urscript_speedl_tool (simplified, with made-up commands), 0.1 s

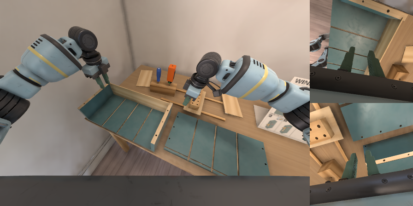R 159 397 344, -14 99 5, -47 -2 -88, 21. L -259 346 419, 0 100 1, 35 0 94, 30. Base. Head 0 50. Camera 564, 0 77 64, 100 0 0

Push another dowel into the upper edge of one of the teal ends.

right: speedl(in_tool([0.009, -0.135, 0.033, 0.18, 0.04, 0.99]), a=5)
right: rq_move(207)
left: speedl(in_tool([0.000, 0.000, 0.000, 0.00, 0.00, 0.00]), a=5)
left: rq_move(185)
set_base([0.000, 0.000, 0.00])
set_head([0.00, 0.00])
